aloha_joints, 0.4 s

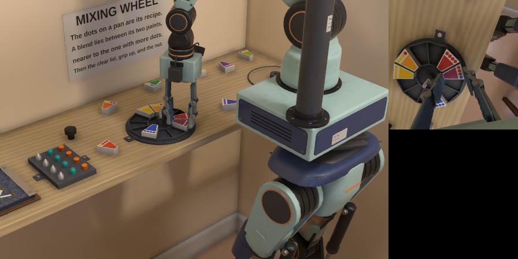R joints -13 34 8 134 -19 12 98, 347 118 41, 1 1 -100, -87 -50 -1, 46. Torso joints 421. Base. Camera -773 1053 861, 65 -57 -51, -66 -75 1
[-0.230, 0.593, 0.133, 2.340, -0.334, 0.215, 1.717, 0.33, 0.421, 0.000, 0.000, 0.000]

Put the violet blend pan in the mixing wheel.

[-0.223, 0.576, 0.140, 2.347, -0.331, 0.224, 1.713, 0.44, 0.421, 0.000, 0.000, 0.000]
